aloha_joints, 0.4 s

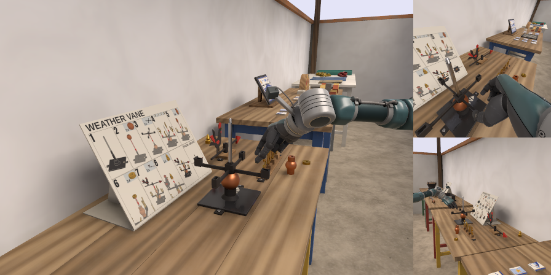R joints 77 32 -76 89 32 -82 120, 714 -92 151, 45 32 -83, 60 -80 2, 25, tips 15 19 125, 15 74 125, 6 44 74, -10 41 65, -21 40 57. Torso joints 609. Base. Camera 274 556 429, 68 -68 -28, -71 -70 -2
[1.352, 0.555, -1.326, 1.556, 0.562, -1.425, 2.095, 0.26, 0.015, 0.019, 0.125, 0.015, 0.074, 0.125, 0.006, 0.044, 0.074, -0.010, 0.041, 0.065, -0.021, 0.040, 0.057, 0.609, 0.000, 0.000, 0.000]

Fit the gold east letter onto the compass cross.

[1.387, 0.678, -1.343, 1.619, 0.740, -1.298, 1.784, 0.26, 0.015, 0.019, 0.125, 0.015, 0.074, 0.125, 0.006, 0.044, 0.074, -0.010, 0.040, 0.066, -0.022, 0.040, 0.059, 0.609, 0.000, 0.000, 0.000]
